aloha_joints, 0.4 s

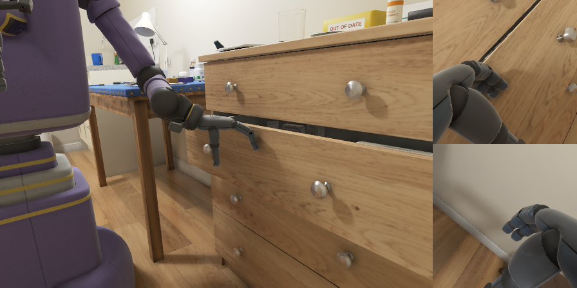R joints 96 10 -98 98 -135 83 -86, 551 21 285, 0 0 -100, 100 0 0, 83, tips 17 -11 104, 26 92 107, 7 92 107. L joints 19 29 -22 88 -30 -77 88, 536 449 94, 19 33 -93, -47 -80 -38, 83, tips 17 11 104, 26 -90 107, 7 -90 107. Torso joints 212. Camera 1064 61 279, -82 52 -24, 55 84 -6
[0.340, 0.505, -0.377, 1.541, -0.525, -1.337, 1.537, 1.00, 0.017, 0.011, 0.104, 0.026, -0.090, 0.107, 0.007, -0.090, 0.107, 1.675, 0.173, -1.703, 1.702, -2.357, 1.449, -1.510, 1.00, 0.017, -0.011, 0.104, 0.026, 0.092, 0.107, 0.007, 0.092, 0.107, 0.212]

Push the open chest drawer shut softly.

[0.327, 0.587, -0.300, 1.474, -0.457, -1.228, 1.528, 1.00, 0.017, 0.011, 0.104, 0.026, -0.092, 0.107, 0.007, -0.105, 0.102, 1.675, 0.173, -1.703, 1.702, -2.357, 1.449, -1.509, 1.00, 0.017, -0.011, 0.104, 0.026, 0.092, 0.107, 0.007, 0.092, 0.107, 0.212]
